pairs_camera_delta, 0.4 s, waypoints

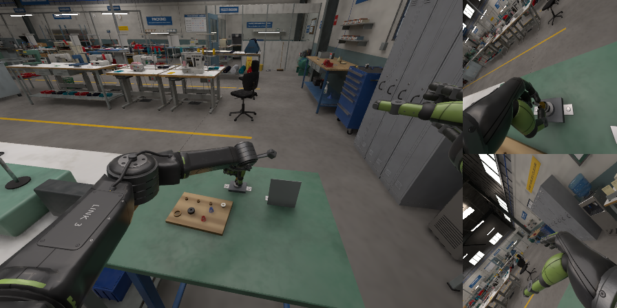R 292 -92 304, -32 -53 78, 94 -27 21, 96, tips 15 -12 123, 21 106 124, 4 106 125, -13 107 122, -28 104 102. L 23 104 748, -1 82 56, 27 55 -79, 6, tips 18 -32 107, 18 -60 108, 6 -44 64, -10 -41 57, -22 -41 52. Base. Camera 537, 0 -84 -54

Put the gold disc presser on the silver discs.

R: rotation rx=+0.0 ry=+0.0 rz=-0.1 | L: position x=+0 y=+3 z=+2 grip=-6 thumb thumb_x=+0 thumb_y=-2 thumb_z=-2 index index_x=+0 index_y=+5 index_z=-3 middle middle_x=+0 middle_y=+0 middle_z=+1 ring ring_x=+0 ring_y=+0 ring_z=+0 little little_x=+0 little_y=+0 little_z=+0 | base forward=+0 left=+0 turn_left=+0.0
